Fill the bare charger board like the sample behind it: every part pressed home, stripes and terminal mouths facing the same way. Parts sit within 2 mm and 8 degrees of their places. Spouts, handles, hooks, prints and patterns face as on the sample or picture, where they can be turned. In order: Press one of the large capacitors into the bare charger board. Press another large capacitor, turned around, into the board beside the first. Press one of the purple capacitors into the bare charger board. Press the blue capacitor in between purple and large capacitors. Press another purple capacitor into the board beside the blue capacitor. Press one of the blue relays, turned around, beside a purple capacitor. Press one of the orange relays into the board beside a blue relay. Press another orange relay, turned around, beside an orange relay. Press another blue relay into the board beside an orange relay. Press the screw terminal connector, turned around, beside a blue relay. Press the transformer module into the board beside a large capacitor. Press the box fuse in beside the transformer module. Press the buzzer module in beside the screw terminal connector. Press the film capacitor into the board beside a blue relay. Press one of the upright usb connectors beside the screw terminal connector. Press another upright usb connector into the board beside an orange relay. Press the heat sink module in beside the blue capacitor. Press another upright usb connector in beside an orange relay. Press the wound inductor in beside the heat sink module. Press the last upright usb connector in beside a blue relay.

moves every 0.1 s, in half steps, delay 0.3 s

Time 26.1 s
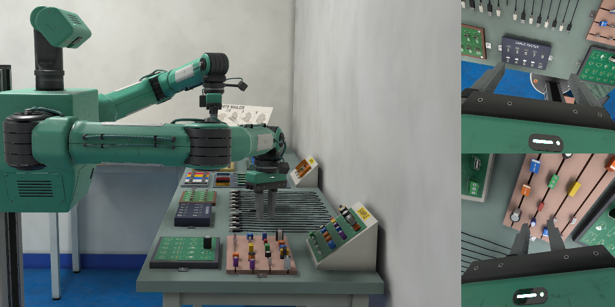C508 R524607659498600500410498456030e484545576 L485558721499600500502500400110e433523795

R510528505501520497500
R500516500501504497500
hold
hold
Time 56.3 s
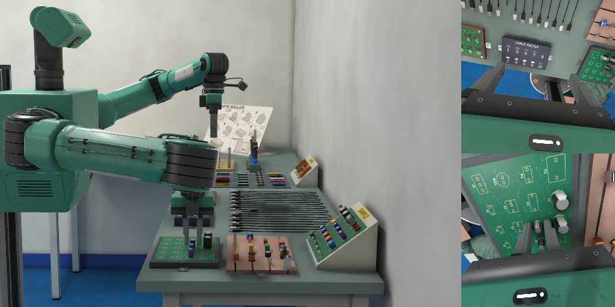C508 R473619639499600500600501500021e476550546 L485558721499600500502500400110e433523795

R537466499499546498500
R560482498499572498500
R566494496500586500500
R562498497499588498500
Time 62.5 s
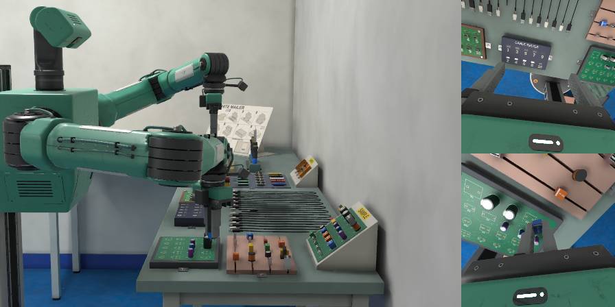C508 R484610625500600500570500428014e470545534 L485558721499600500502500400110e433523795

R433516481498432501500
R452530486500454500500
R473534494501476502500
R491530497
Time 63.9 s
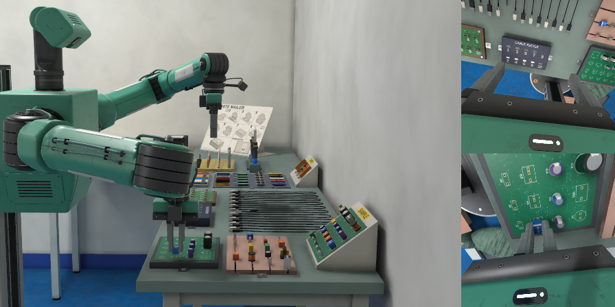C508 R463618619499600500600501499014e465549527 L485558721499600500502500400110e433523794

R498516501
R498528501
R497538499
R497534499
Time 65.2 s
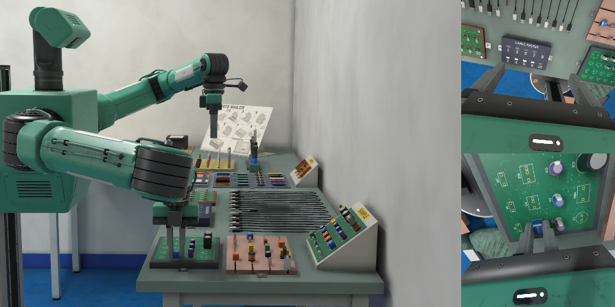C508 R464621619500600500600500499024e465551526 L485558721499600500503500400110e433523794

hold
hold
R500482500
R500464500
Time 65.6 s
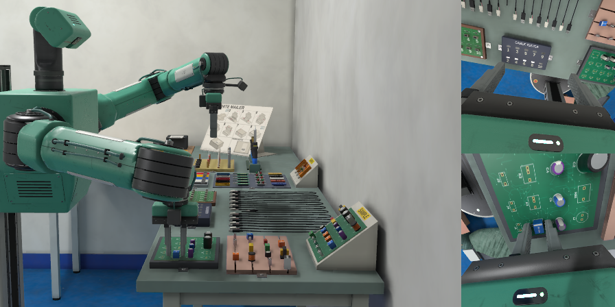C508 R463620619500600500600500499024e465551527 L485557721499600500502500400110e433523794

R511456501e501468497
R528456502
R562470504
R592488505
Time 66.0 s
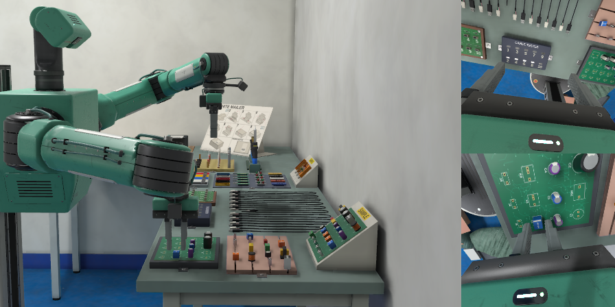C508 R464616619500600500600500499024e465549526 L485558721499600500502500400110e433523794

R604498505
R606500504500500500500
R595510504e519502528
R583522503500500500500e520504531
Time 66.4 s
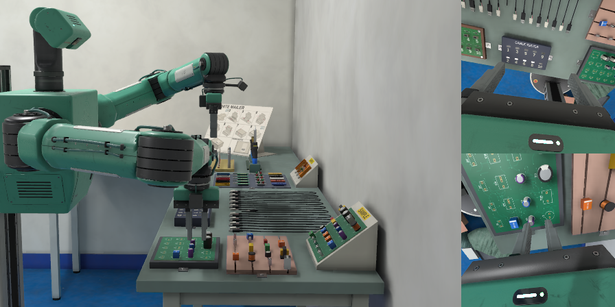C508 R483611620499600500600501499024e467545529 L485558721499600500502500400110e433523794

R551528503e512512519
R521528502
R504518499
hold
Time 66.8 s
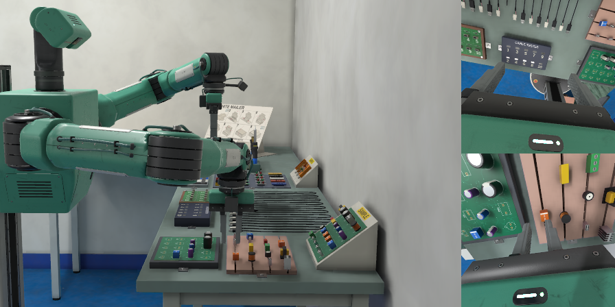C508 R500615622498600500600502499024e470546534 L485558721499600500502500400110e433523794

hold
hold
R498512501
R498524501499498498500
R497526499
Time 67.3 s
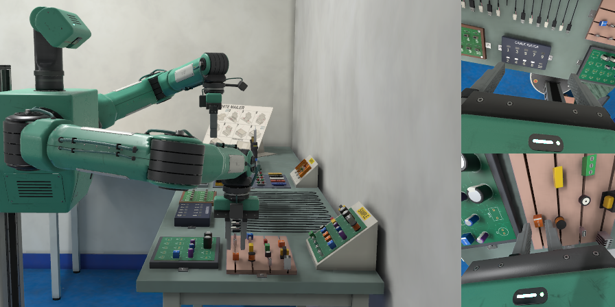C508 R501617622499600500600501499024e470547534 L485558721499600500502500400110e433523794

R497518499500498500500
R497510499
hold
hold
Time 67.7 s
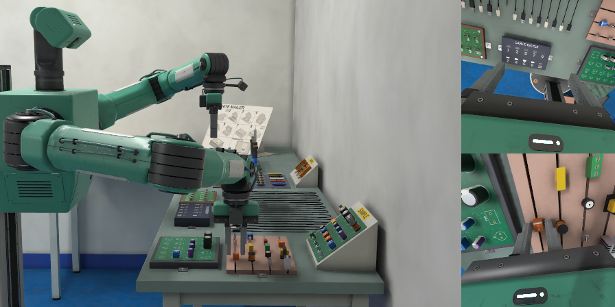C508 R501622622499600500600501500024e471550535 L485558721499600500502500400110e433523794

R498498501500500500476
hold
hold
hold
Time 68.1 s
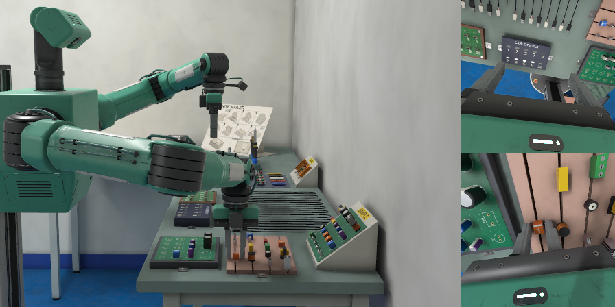C508 R501623622499600500600501501024e471550535 L485558721499600500502500400110e433523794

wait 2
R499492498
R499484498
R497478499
R496472499
R488460502
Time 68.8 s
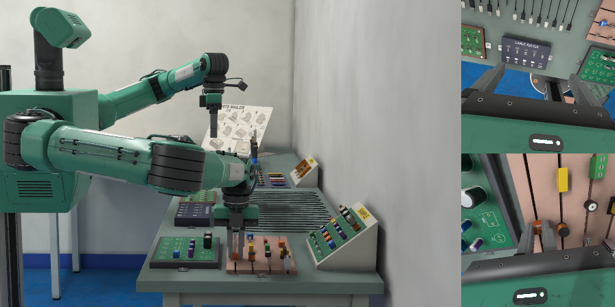C508 R501622622499600500600501501014e471550535 L485558721499600500502500400110e433523794

R474450504
R450454509
R429464514500502500500e498482494
R413480517e499486498 Le501494497
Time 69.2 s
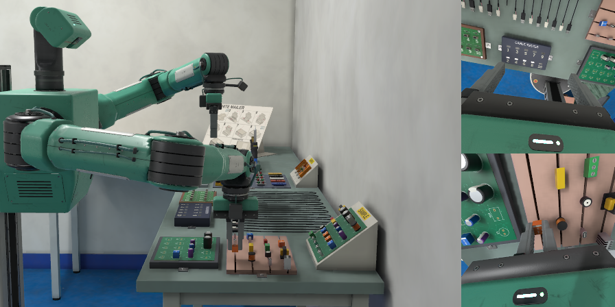C508 R500616622499600500600501501014e471547534 L485558721499600500502500400110e433523794

R407494519e503494501
R405504517e505506509 Le507508496
R409508518501502502500e508510512
R423528514e511518515
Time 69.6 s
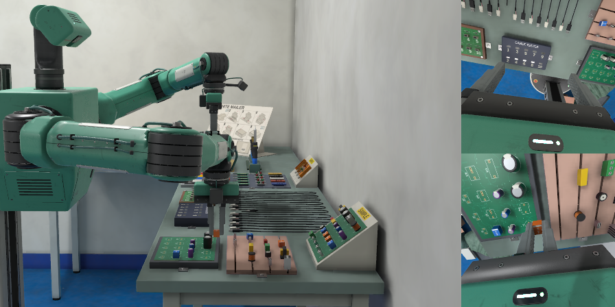C508 R483609625500600500600500500014e470543534 L485558721499600500502500400110e432522795

R445540511e509524514
R470538505e505526509
R487530500500500500500
R497514499
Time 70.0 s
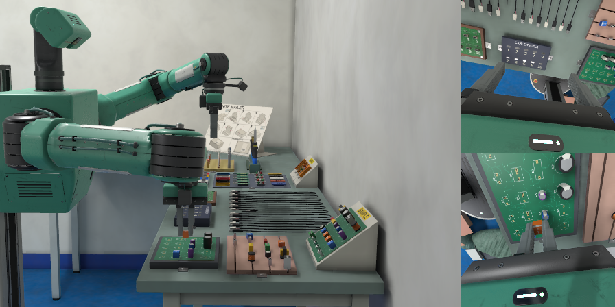C508 R466613629499600499600501499014e472546537 L485558721499600500502500400110e433524794

hold
hold
hold
R499504498
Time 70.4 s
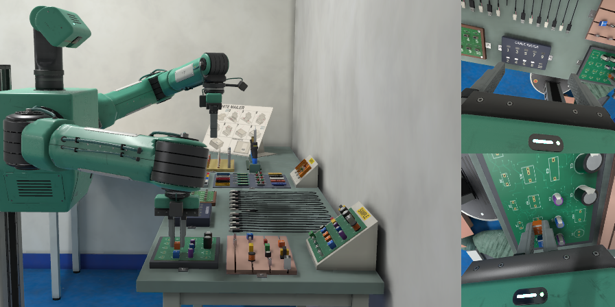C508 R463618629499600499600501499014e472549537 L485558721499600500502500400110e433523795

R499508496
R499508496
R499506496
R499512498
R499518503
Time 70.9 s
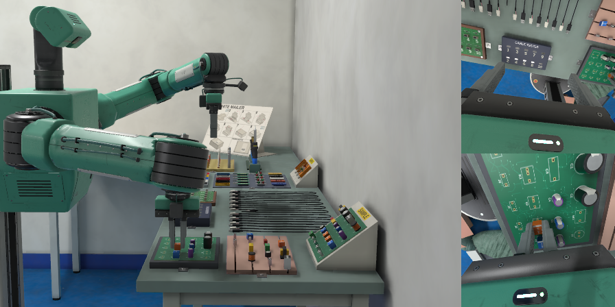C508 R464619629499600500600501499014e472550537 L485558721499600500502500400110e433523795

R498526501
R499536498
R499534498
hold
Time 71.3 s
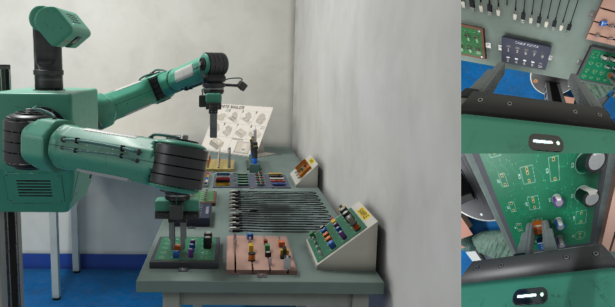C508 R463620629499600499600501499014e472550538 L485557721499600500502500400110e433523794

hold
hold
R497516499500500500500
R497502499500500500510
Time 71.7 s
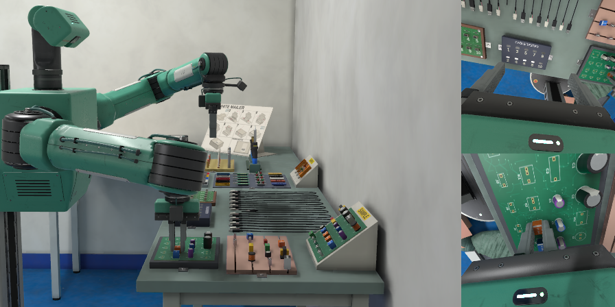C508 R464621629500600499600500499014e472551537 L485558721499600500502500400110e433523794

R497498499
hold
hold
hold
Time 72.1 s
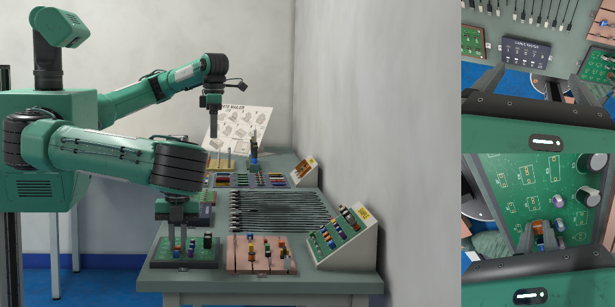C508 R464621629499600499600501499024e472551537 L485558721499600500502500400110e433523794

hold
hold
R500484500
R500468500500502500500
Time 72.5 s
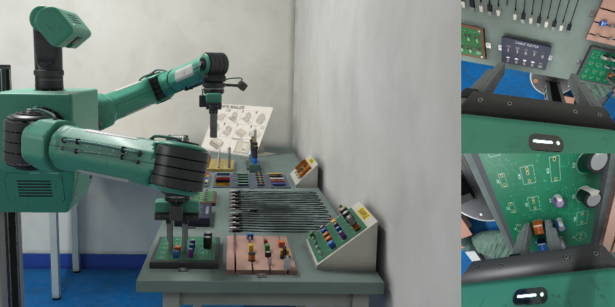C508 R463621629499600499600501499024e472551537 L485557721499600500502500400110e433523795

R509454501500512500500
R523452505499526498500
R548466512499552498500
R569482520501574497500e512488517
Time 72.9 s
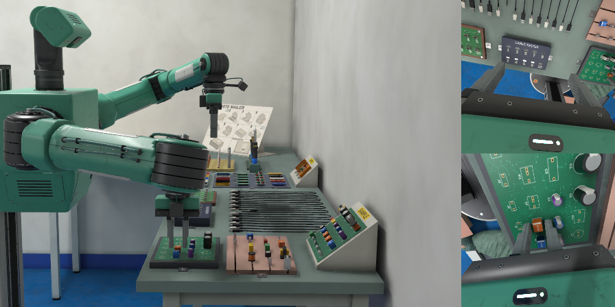C508 R464616629499600499600501497024e472548537 L485558721499600500502500400110e433523795

R574494521502586499500
R569498518499588498500
R564500518499588498500
R562498516501588497500e511502522
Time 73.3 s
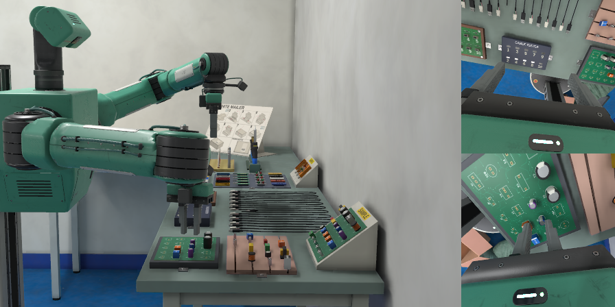C508 R476610633500600499589500455024e474545541 L485558721499600500502500400110e433523794

R561498514501588497500
R559498515501588497500
R557500516501588497500
R557498516499588498500e513500529
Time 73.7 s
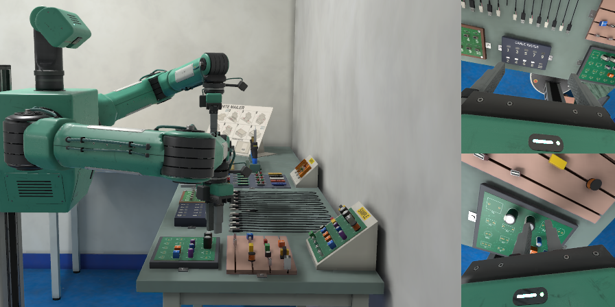C508 R490610637499600499542500409024e476546546 L485558721499600500502500400110e433523794

R557498516499588498500 Le502498499
R559498515501588497500
R559498515501586497500
R562500516501588497500
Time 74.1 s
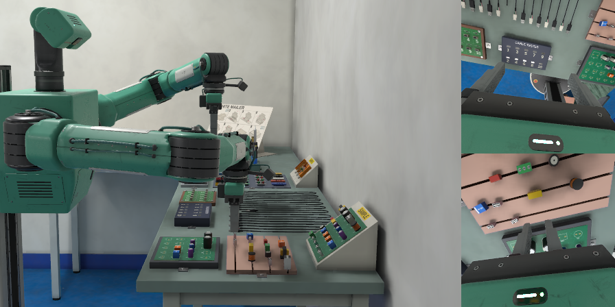C508 R502610640499600499485499401024e478546550 L485558721499600500502500400110e433524794

R569498518501588497500
R571504518501588497500
R566518517501580497500e511514547
R560530517501570497500e508518546
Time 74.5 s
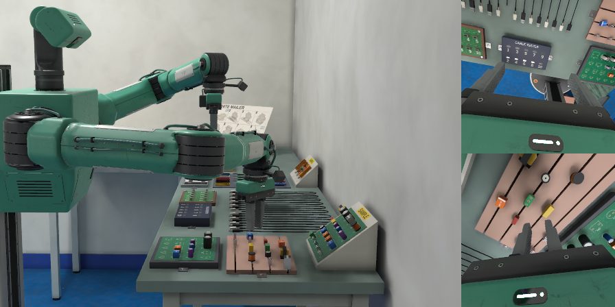C508 R517610645498600500421499438024e481547560 L485558721499600500502500400110e433523795

R537532510501544497500e506516534
R513530502e503514518
R501516497499502498500e500512506
hold
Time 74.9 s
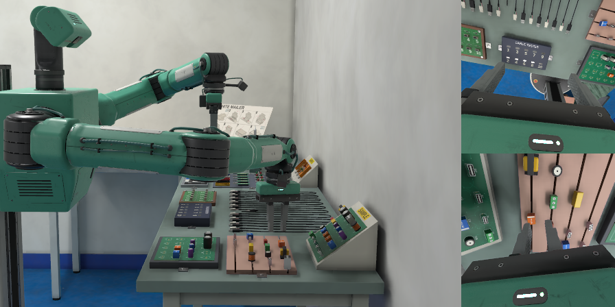C508 R531615649498600501401499490024e483551569 L485558721499600500502500400110e433523795

hold
hold
R497508499
R497518497502498499500
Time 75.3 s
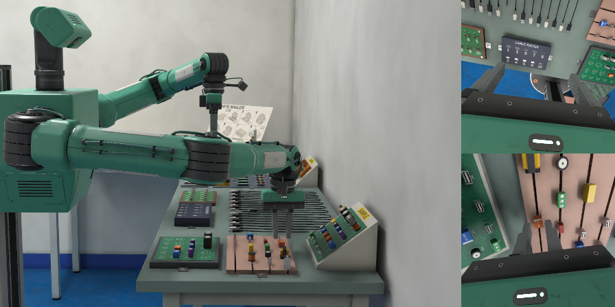C508 R532618649499600501400499493024e483552569 L485558721499600500502500400110e433523795

R497522497
R499516496
R497508499
hold
